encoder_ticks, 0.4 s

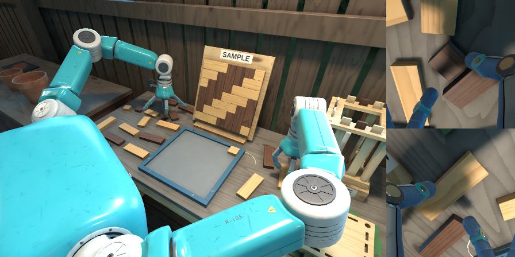R joints 100 48 -81 66 102 -91 -82, 594 -232 60, 0 0 -100, -50 86 0, 43, tips 0 -28 123, 96 0 108, 0 28 123, -96 0 108. L joints 120 71 -118 98 -62 75 105, 476 337 45, -10 3 -99, 38 93 0, 43, tips 0 28 124, 96 0 109, 0 -28 124, -96 0 109. Torso joints 291. Base. Camera 84 -448 588, 45 65 -60, 81 -59 -4
3181,2593,1123,2801,3208,1018,1120,43,0,-28,123,96,0,108,0,28,123,-96,0,108,3409,2860,705,3162,1344,2899,3238,43,0,28,124,96,0,109,0,-28,124,-96,0,109,291,0,0,2048

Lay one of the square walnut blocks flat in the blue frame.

3180,2592,1123,2798,3208,1018,1118,43,0,-28,122,97,0,109,0,28,123,-96,0,108,3435,2919,711,3227,1310,2859,3263,44,0,29,124,96,0,109,0,-28,124,-96,0,109,291,0,0,2048
